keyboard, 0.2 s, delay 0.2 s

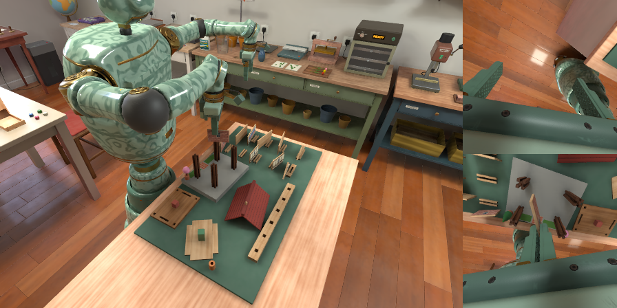R -52 493 716, 0 100 0, -10 0 -100, 3. L 90 517 1268, 0 100 0, -26 0 -97, 110. Base. Camera 710, 0 64 77, 100 -1 0

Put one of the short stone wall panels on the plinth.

R> a16 f8 s18 e10 x3
